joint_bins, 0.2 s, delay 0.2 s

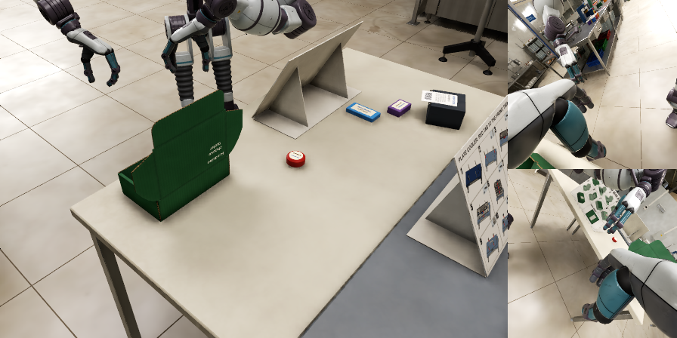R joints 8 103 -46 127 93 -10 -45, 373 -423 933, 18 -11 -98, 50 87 0, 52, tips 22 22 153, 30 94 154, 6 94 155. L joints 46 15 -50 106 70 -90 -45, 475 -135 982, 4 -1 -100, 38 92 1, 85, tips 21 -6 153, 30 -111 155, 5 -111 154. Torso joints 569. Base. Camera 1796 -341 1618, -74 24 -63, 31 95 0

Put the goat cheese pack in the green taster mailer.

128 128 128 128 130 128 126 113 128 128 128 128 128 128 128 128 128 132 137 139 127 135 126 129 215 128 128 128 128 128 128 128 128 128 128 128 128 128
